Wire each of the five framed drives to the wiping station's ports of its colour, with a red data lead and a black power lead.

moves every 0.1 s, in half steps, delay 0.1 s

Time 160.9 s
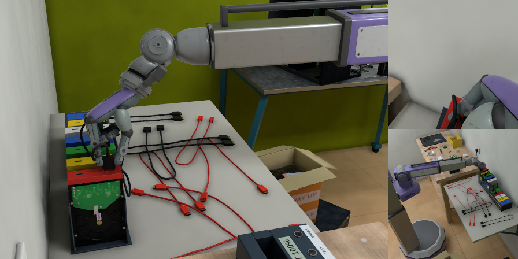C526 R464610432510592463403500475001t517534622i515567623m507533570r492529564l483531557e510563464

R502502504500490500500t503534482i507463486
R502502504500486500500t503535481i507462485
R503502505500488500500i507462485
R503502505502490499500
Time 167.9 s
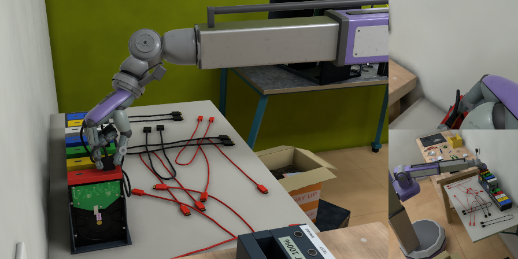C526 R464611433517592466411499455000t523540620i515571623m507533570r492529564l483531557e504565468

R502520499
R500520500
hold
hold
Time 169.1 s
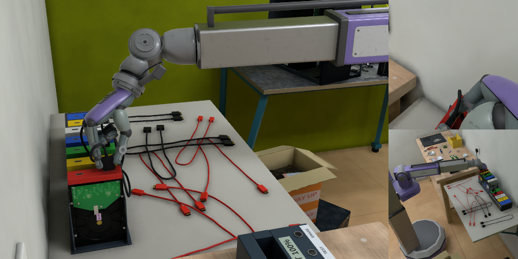C526 R464611434517592466411500455000t523541620i515572623m507533570r492529564l483531557e503565469

R499512503t498532481i509452481
R498514501
R498514501502502499500
R499514503502504499500
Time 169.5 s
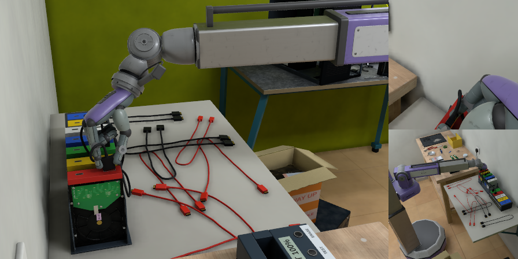C526 R464611434517592466411500454000t523540620i514572623m507533570r492529564l483531557e503565469

R502514504
R504516503
hold
R500516500
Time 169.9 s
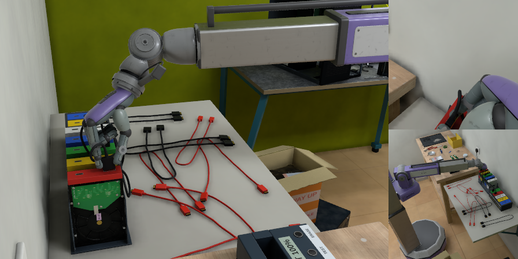C526 R464611434517592466411500455000t523540620i514571623m507533570r492529564l483531557e503565469

hold
hold
hold
R503516501502498499500
R504516503
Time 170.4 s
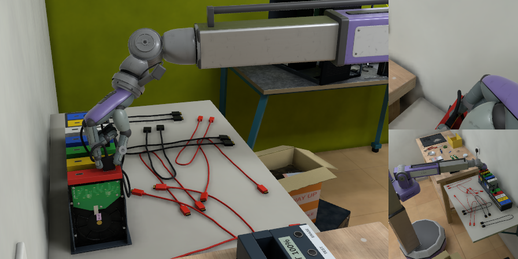C526 R464611434517592466411500455000t523540620i515571623m507533570r492529564l483531557e503565469

R505516502502498499500
R506516504502498499500
hold
R506516504
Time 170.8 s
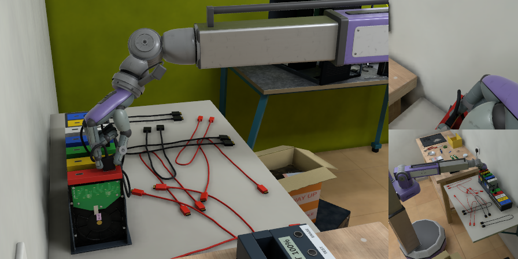C526 R464611434517592466411499454000t523541620i514572623m507533570r492529564l483531557e503565469

R505516502502498499500
R505516502502496499500
R506516504502500499500
R506516504501504497500
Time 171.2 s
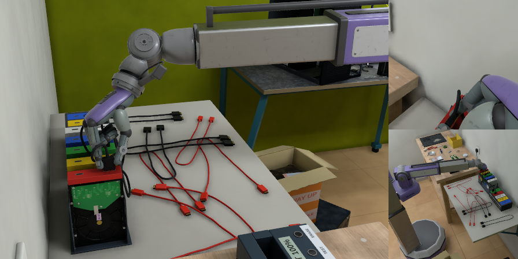C526 R464611434518592466412499452000t523541620i514572623m507533570r492529564l483531557e503565469

hold
R503516501504500498500
R503516501504498498500
hold
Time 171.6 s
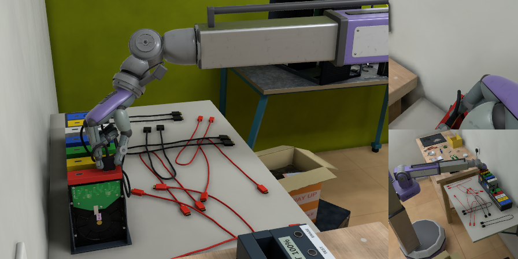C526 R464611434517592466411499454000t523541620i514572623m507533570r492529564l483531557e504565469

hold
R504516503501504497500t499533479i510451480
R504516503502508499500t499533478i510450479
R503518501504510498500
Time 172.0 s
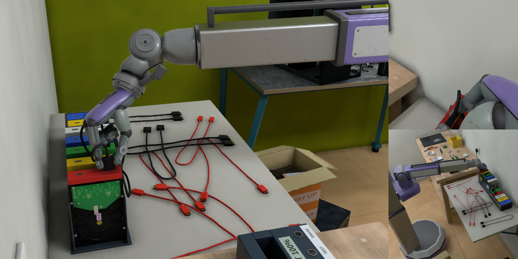C526 R464611434517592465411499455000t523541620i514572623m507533570r492529564l483531557e504565469

R504518500504512498500
hold
hold
R501518502501494497500
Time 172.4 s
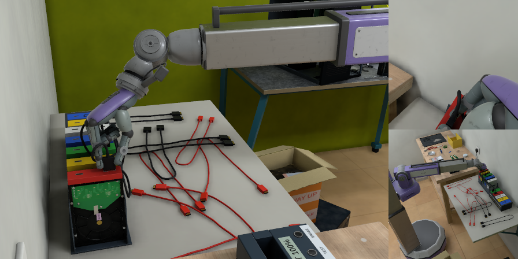C526 R465611434515593465408499460000t522540620i514572623m507533570r492529564l483531557e506565468

R501518502501488497500
R501518502502482499500
R501516502504482498500
R501518502503486496500
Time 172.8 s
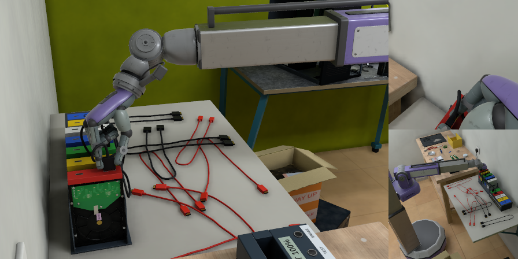C526 R464611434517592466412499452000t523541620i514572623m507533570r492529564l483531557e504565469

R501518502503492496500
hold
R504518503502500499500
R505518502502506499500
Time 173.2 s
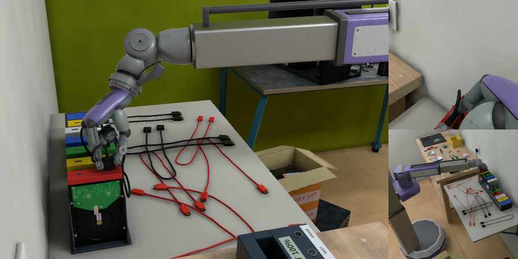C526 R464611434519592467415500448000t524541620i514572623m507533570r492529564l483531557e501565470

R504518500502512499500
R504518500503514496500
R503518501503512496500
R503518501
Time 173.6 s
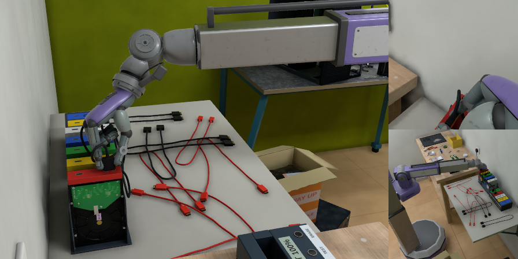C526 R464611434517592466411500454000t524541620i514572623m507533570r492529564l483531557e503565469

hold
hold
R503518501502498499500t499535477i510448477
R501518502502494499500
R501518502502490499500
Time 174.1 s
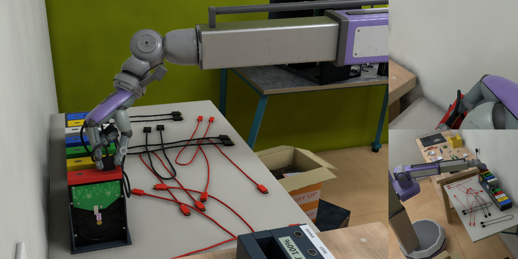C526 R464611434517592466410500456000t523541620i514572623m507533570r492529564l483531557e504565469

R500520500503488496500
R501520502
hold
R505520502502506499500
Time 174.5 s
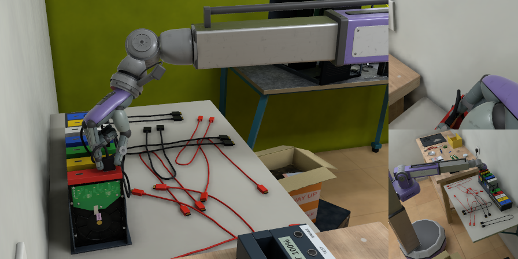C526 R464612434519592467414500450000t524541620i514572623m507533570r492529564l483531557e502565470

R505520502502512499500
R504520500502516499500
R504520500504514498500
R502520499503510496500
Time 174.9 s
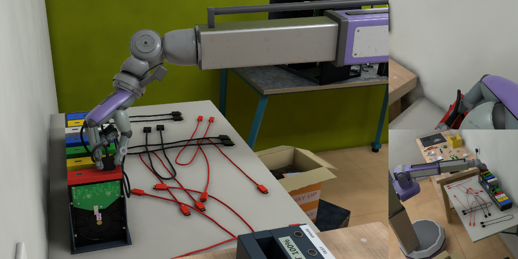C526 R464612434516592465410499455000t524541620i515572623m507533570r492529564l483531557e504566469

R502522499503504496500
R501522502502494499500
R501522502502486499500
R501522502502484499500
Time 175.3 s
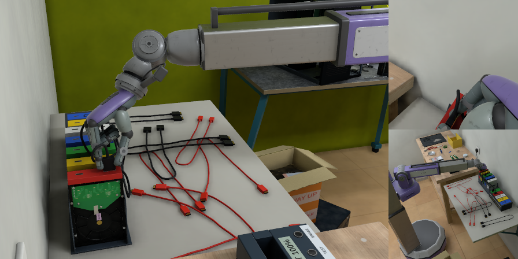C526 R464612434516592465409499458000t523541620i515572623m507533570r492529564l483531557e505566469

R501522502503486496500
R503522501503496496500
R503522501503506496500
hold
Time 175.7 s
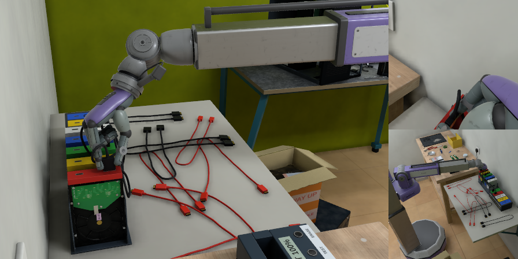C526 R464612434518592467413499450000t524541620i514572623m507533570r492529564l483531557e502566470

hold
hold
R500512500t499531480i509452480m500500501r499500500l501500502
R500506500t495513493i505470493m500501507r499500503l500501504
R497504499t492489501i501494499m500502512r499501511l500501510
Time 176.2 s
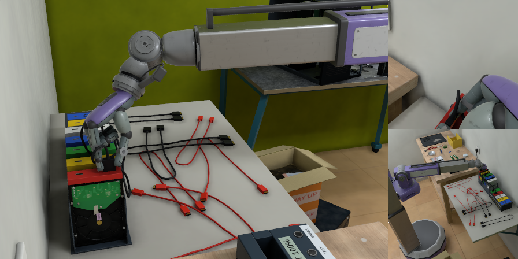C526 R464612434518592466412499453000t524540620i515572623m507533570r492529564l483531557e503566469

R497502499t492481502i500504500m499503513r500501508l500500508
R499498498t491481501i499506500m499503510l500500506
R499494498i499507500m500501505r500501503
Rt499496500i499505500m500501503r499501503l500501502
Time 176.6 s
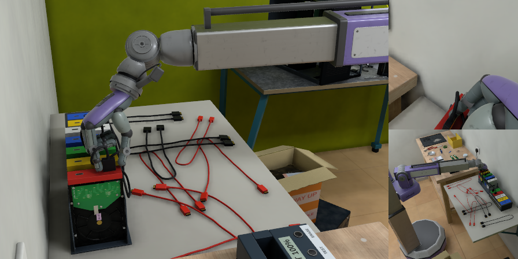C526 R463612433518593467412501453015t516524622i515572623m506535584r492530573l482531565e502565469

Ri499504499r499501503l500501502
R500498500r500501503l500501502
Rl500501502
R501492502i500501500r500500501l500500503
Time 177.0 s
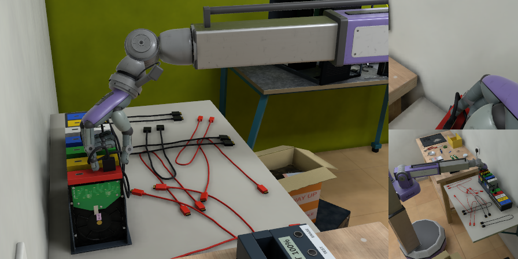C526 R463612433518593467412501453022t515519622i515576623m506536587r491531576l482532567e502565468

R501486502
R500476504
R497466508i500500501
R495450513
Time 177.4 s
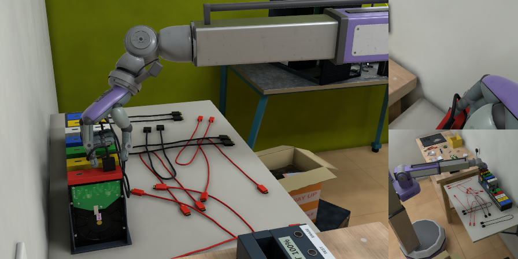C526 R463610433518593467412501453022t515520622i515577622m506536587r491531578l482532570e502563469

R493440514i500499500
R496456511i500498500
R500478504
R501496502
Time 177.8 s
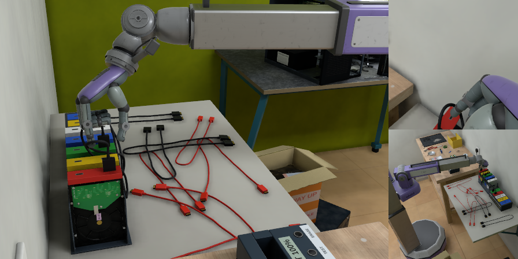C526 R462600436518593467412501453022t515520622i515576623m506536587r491531578l482532570e501555471

hold
hold
R506474513t500503500i500494500
R514452529t500505500
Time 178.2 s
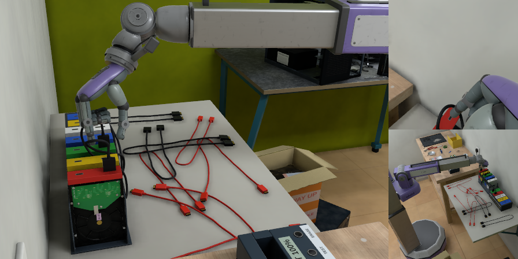C526 R462599436519593467412501453021t515520622i515575623m506536587r491531578l482532570e500554471

R525448557
R534466581t500504500
R538486599t500502499i500494499m500500499r500500499
R540502605t500502500i500499500m500499500
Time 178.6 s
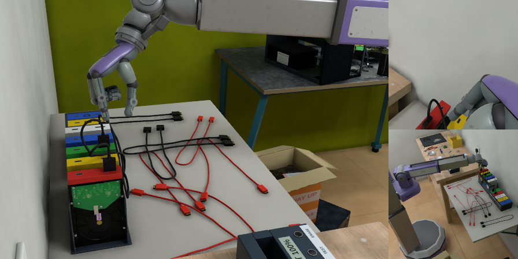C526 R465592446518593467412501453014t515524622i515569623m506536587r491531578l482532570e505548479

R542516604i500501500m500499500
R542524604m500500501
R539530601m500501500
R539536601
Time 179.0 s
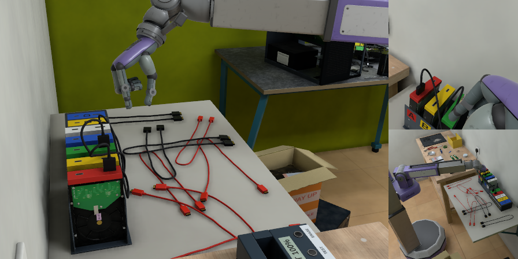C526 R473594466518592467412500453011t515526622i515568623m506536587r491531578l482532570e513550496

R538542595
R535544589
R530546579
R526544565
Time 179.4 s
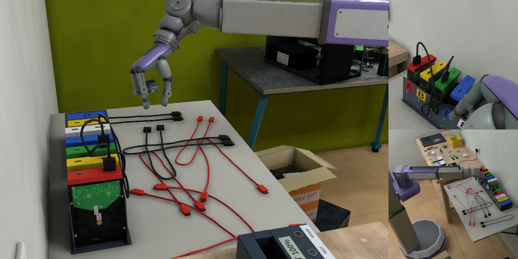C526 R481602485518592466412500453012t515526622i515568623m506537587r491531578l482532570e519557512

R516528539
hold
hold
hold
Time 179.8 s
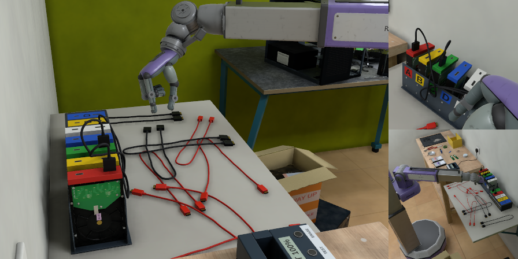C526 R484608493518592466412501453012t515526622i515568623m506537587r491531578l482532570e522562520

hold
B501499500
B506494500
B517485500
B529476500
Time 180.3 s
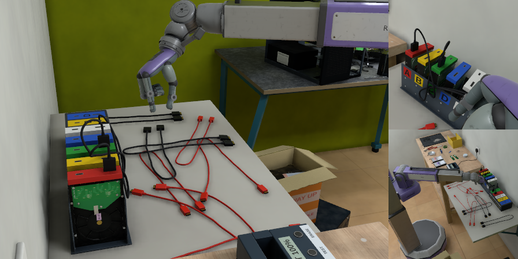C526 R483608494518593467412501453012t515526622i515568623m506537587r491531578l482532570e521562520

R494504501500500500500 B538468500
B542463500
B542463500
B539466501
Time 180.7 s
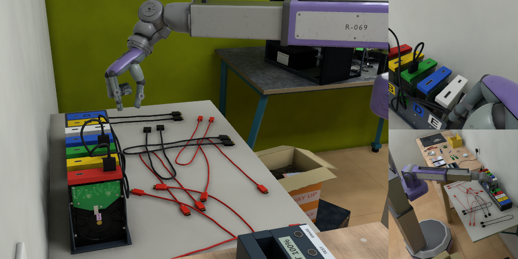C526 R461608496518593467412501453012t515526622i515568623m506537587r491531578l482532570e502562522

B532473501
B521482500
B509492500
hold
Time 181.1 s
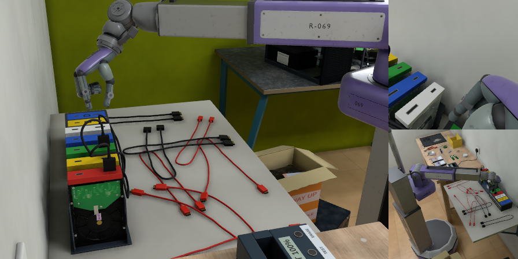C526 R445609498519593467412501453012t515526622i515568623m506537587r491531578l482532570e484562524

hold
hold
hold
R500500500
